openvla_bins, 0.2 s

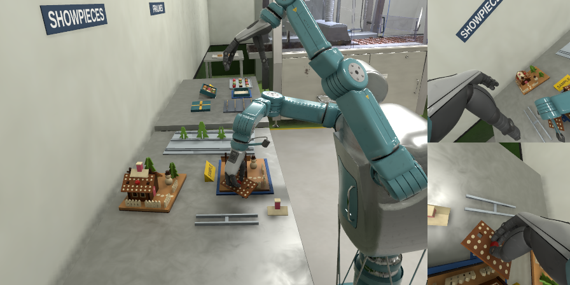R 92 144 1239, 22 69 69, -65 63 -43, 10, tips 15 34 124, 24 58 125, 7 60 125. L 100 -234 1016, 0 92 39, 100 2 -5, 96, tips 15 12 123, 21 -106 124, 4 -106 125. Base. Camera 711, -6 -92 -39

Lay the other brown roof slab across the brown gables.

127 118 139 135 107 108 0 128 128 128 128 128 128 128 128 128 128 128 128 128 128 128 255 128 128 128 128 128 128 128 128 128 128 128 128
